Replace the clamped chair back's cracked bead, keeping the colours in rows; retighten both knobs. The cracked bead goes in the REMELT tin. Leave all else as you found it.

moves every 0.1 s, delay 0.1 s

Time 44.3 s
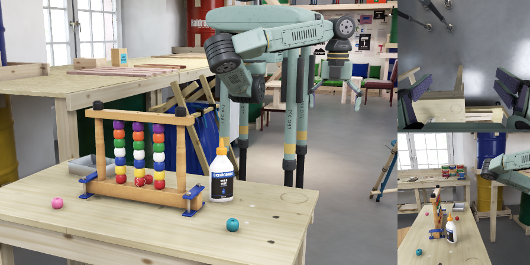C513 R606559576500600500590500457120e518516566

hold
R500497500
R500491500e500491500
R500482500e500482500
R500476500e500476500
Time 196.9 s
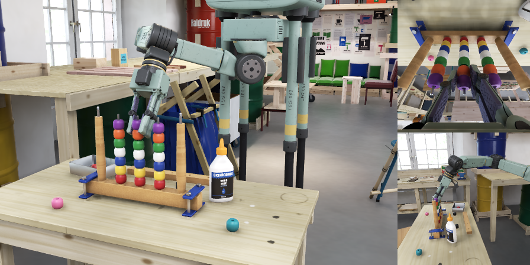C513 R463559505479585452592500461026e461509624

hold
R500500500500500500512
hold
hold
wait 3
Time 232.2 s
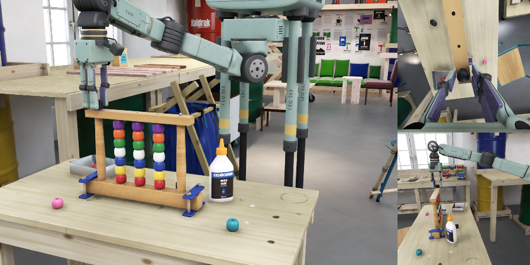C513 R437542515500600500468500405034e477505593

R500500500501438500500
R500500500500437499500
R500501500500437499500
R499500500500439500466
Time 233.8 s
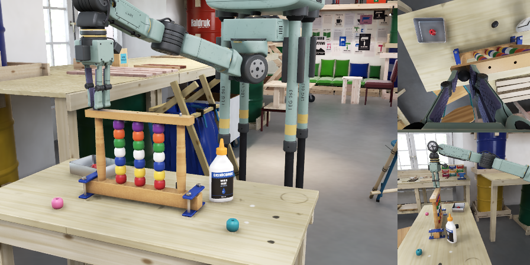C513 R437542515500600500577500436024e477505592

R500500500500558500500
R500500500500561501500
R500500500500562501500
R500500499500563500500
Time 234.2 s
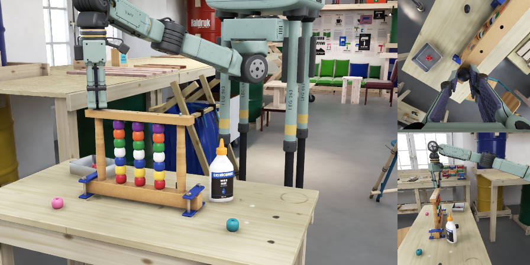C513 R437542515500600500504500400024e477505593

R500500499500564500500
R500500499500562501500
R500500498500562501500
R500500498500561501500
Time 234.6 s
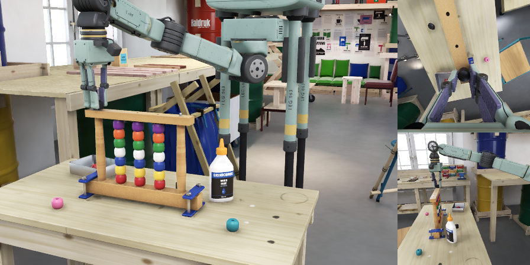C513 R437542516500600501424501435024e477505592

R500500498500563501500
R499500498499562501500
R499500498499563501500
R499500498499562501500
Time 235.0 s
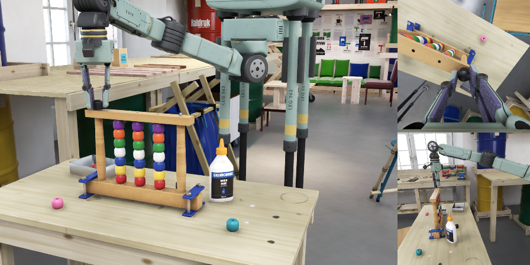C513 R437542516501600501402500519024e477504592

R499500498500562501500
R498500498500563501500
R498500498500563502500
R498500499500563502500
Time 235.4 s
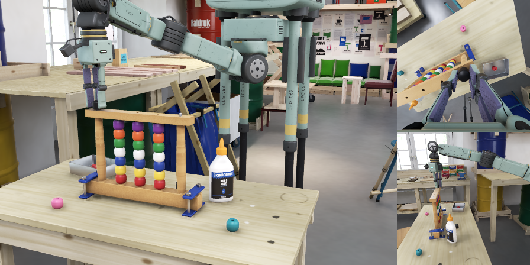C513 R437542515501600500453500588024e477504592

R498500499500563502500
R498500499501562501500
R498500499501563501500
R498500500501563501500
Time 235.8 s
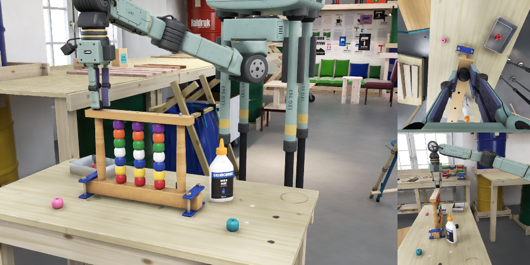C513 R437542515501600500541500591024e477503593

R498500500501562501500e504494499
R498500500501563501500
R499500500501563501500
R499500501500561500500
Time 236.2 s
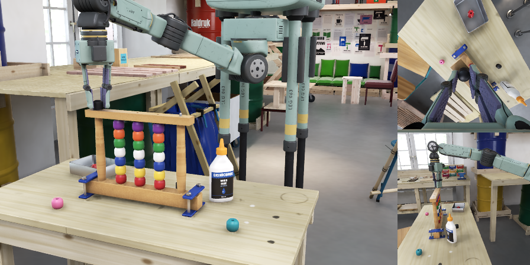C513 R437542515500600501597500525024e478501593

R499500501500544500500
R499500501500521500500
hold
hold
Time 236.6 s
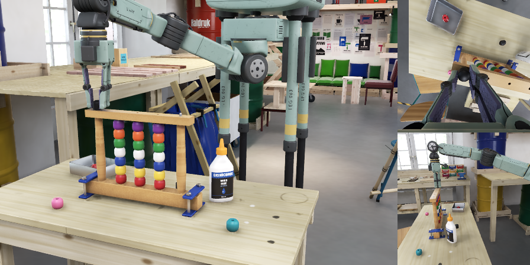C513 R437542515500600500599500486024e478500593

R500500500500500500510
hold
hold
hold
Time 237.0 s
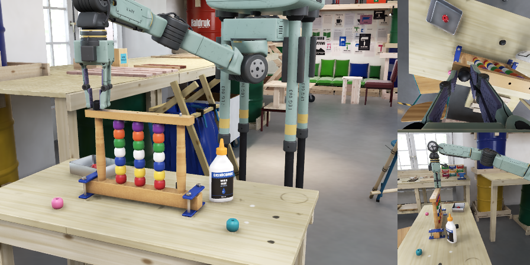C513 R437542515500600500599500485034e478500593

R500500500500499500500
R500500500500482500500
R500500500500458500500
R500500500500442500500
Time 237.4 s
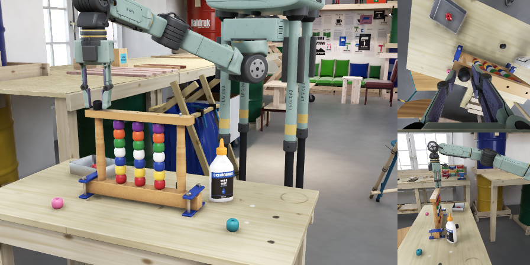C513 R437542515500600500599500513034e478501593

R500500500500438500500
R500500500500439500500
R500500500500438500500
R500500500500438500500
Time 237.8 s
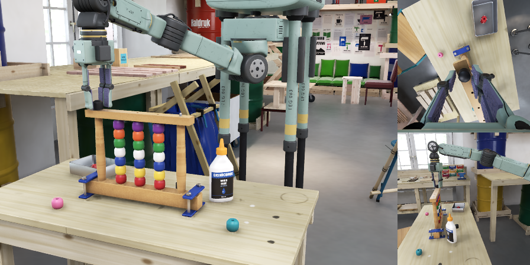C513 R437542515500600500552500586034e478502593

R500500499500438500500
R500500499500438500500
R501500500500437500500
R500500500500437500500
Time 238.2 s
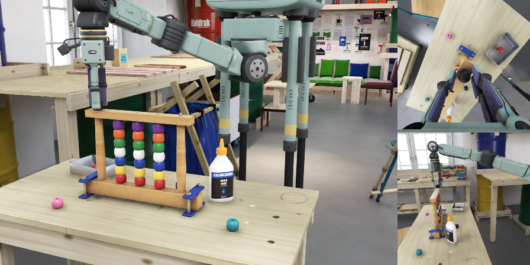C513 R437542515500600500456500590034e477503593

R500500500501437500500
R500501500501437500500
R500500500500438500500
R499500501500438499500
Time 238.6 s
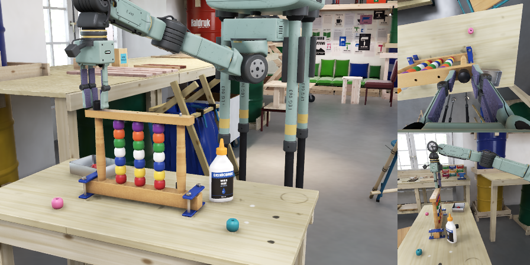C513 R437543515500600501405499532034e477504592

R500500500500438499500
R501500499500439500500
R500500500500438500500
R500500500500438500500
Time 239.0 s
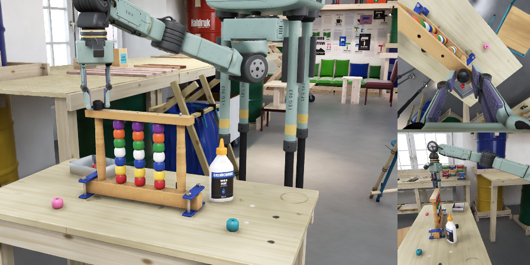C513 R437542515500600501416500446034e477504592

R500500500500438500500
R500500500500438500500
R500500500500439499500
R500500500500437499500
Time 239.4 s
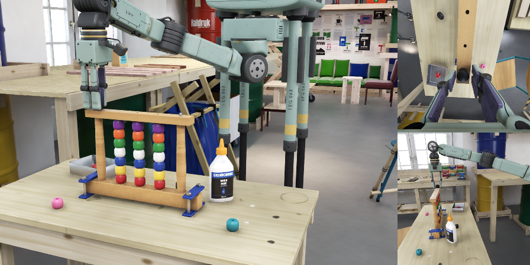C513 R437542515500600500489500401034e477505592

R500500500500438500500
R500500500500438500500
R500500500500439500466
R500500500500455500500
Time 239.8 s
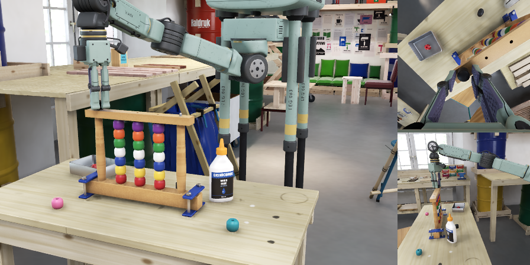C513 R437542515500600500570500429033e477505592

R500500500500479500500
hold
hold
hold
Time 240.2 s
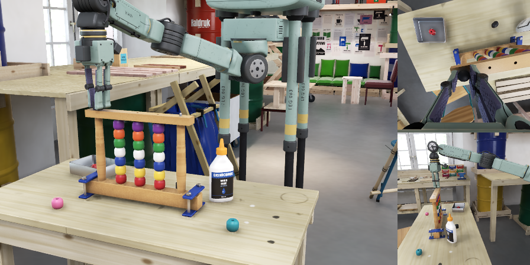C513 R437542515500600500582500443024e477505592

hold
hold
hold
R500500500500518500500
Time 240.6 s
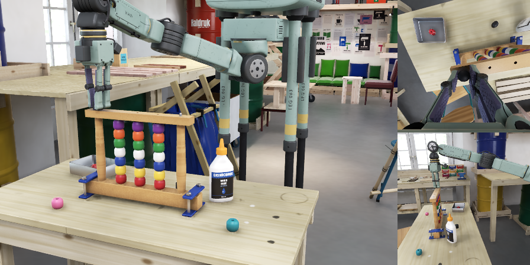C513 R437542515500600500582500443024e477505592

R500500500500542501500
R500500500500558501500
R500500500500561500500
R500500500500562500500
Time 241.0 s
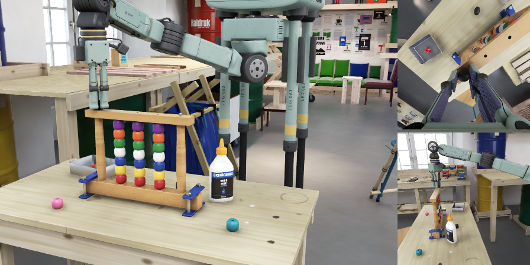C513 R437543515500600500525500403024e476505593

R500500499500563500500
R500500499500562500500
R500500499500562501500
R500500498501562500500
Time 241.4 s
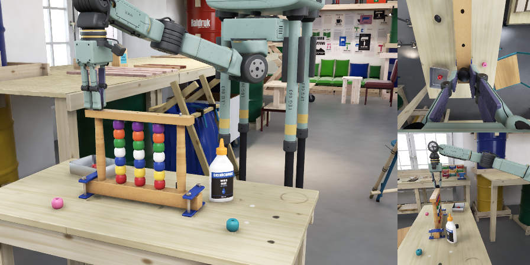C513 R437543516500600500440500420024e476505593

R500500498500562500500
R500500498500562501500
R500500498500563501500
R499500498499562501500
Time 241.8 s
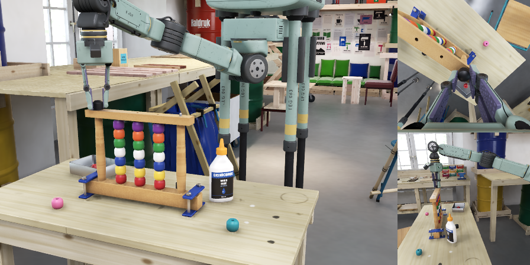C513 R437543516500600501400500497024e477504592

R499500498499563501500
R499500498499563501500
R499500498500562501500
R498500498500562501500
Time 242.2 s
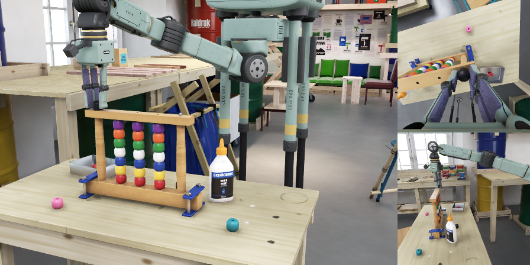C513 R437543515501600501435500576024e477504593

R498500498500562502500
R498500498500562502500
R498500499500562501500
R498500499500562501500
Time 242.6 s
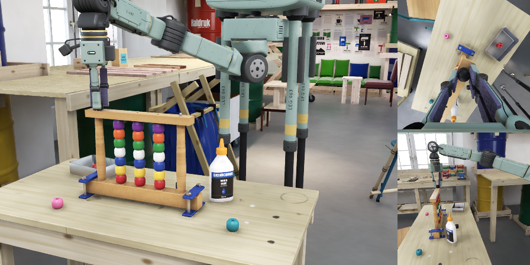C513 R437543515501600500519499598024e477503593

R498500499500562501500
R498500499500562501500
R498500500500562501500
R498500500500563501500
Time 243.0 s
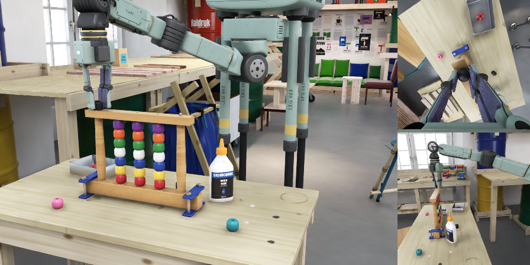C513 R437543515501600500588499547024e477502593

R499500500501562501500
R499500500501545501500
R499500500500520501500
hold
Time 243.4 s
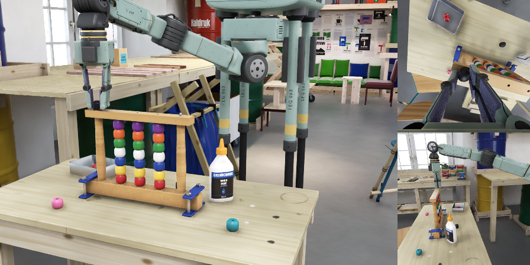C513 R437543515500600500599500486024e478502593

hold
R499500500500500501510
hold
hold
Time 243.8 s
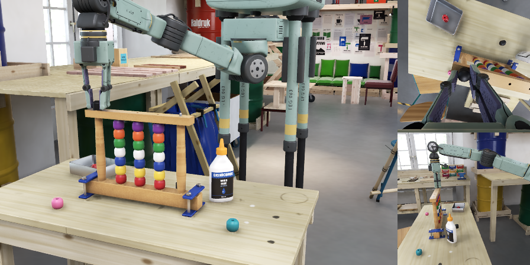C513 R437543515500600500599500486031e478502593

R500500500500500500500
hold
R501500500500485500500
R501500500500463500500
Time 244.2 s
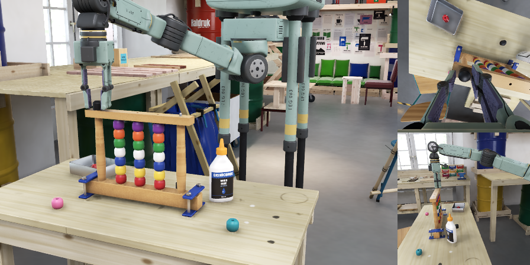C513 R437543515500600500600500493034e478502593

R500500500500449500500
R500500499500446500500
R500500499500446500500
R500500500501445500500
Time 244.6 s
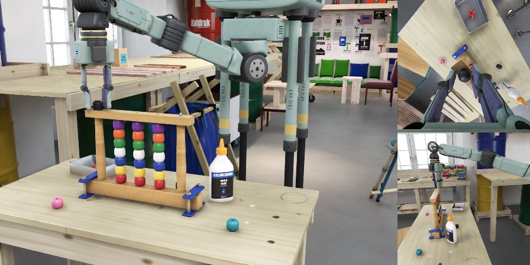C513 R437543515500600500577500563034e477502593

R500500500501446500500
R500500500500446500500
R500500500500446499500
R500500501500447499466
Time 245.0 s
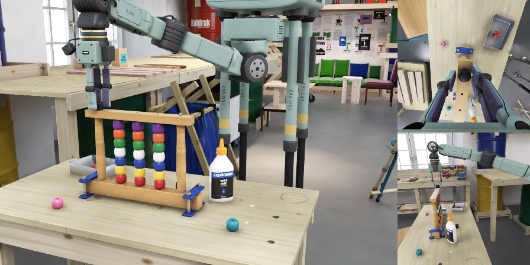C513 R437543515500600500511500599034e477503593

R500500500500461500500
R500500500
R500500500500496500500
hold
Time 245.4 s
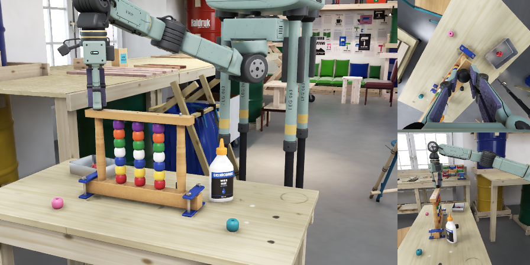C513 R437543515500600500476500597025e477503593

hold
hold
hold
R500500499500501500500
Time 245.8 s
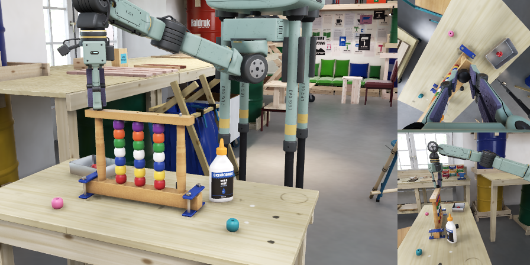C513 R437543515500600500476500597024e477503593

R500500499500514500500
R500500500500533500500
R500500500500546500500
R501500499500550500500
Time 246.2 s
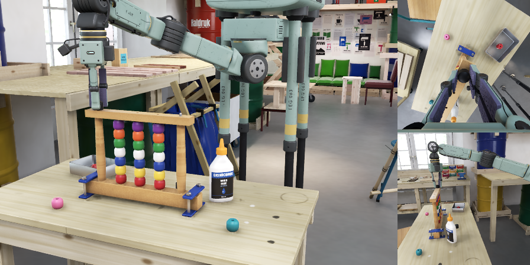C513 R437543515500600500515500599024e477503593

R500500499500550501500
R500500499500551500500
R500500499500548500500
R500500498500546500500
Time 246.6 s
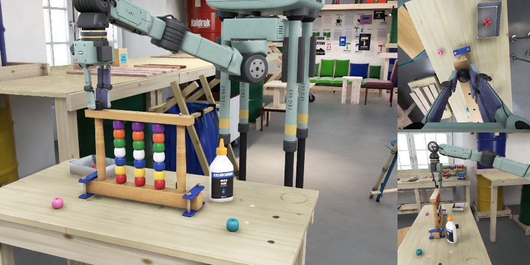C513 R437543515500600501574499568024e477503593

R500500498500544500500e504496499
R499500499500544501500
R500500499499543500500
R500500499499543500500
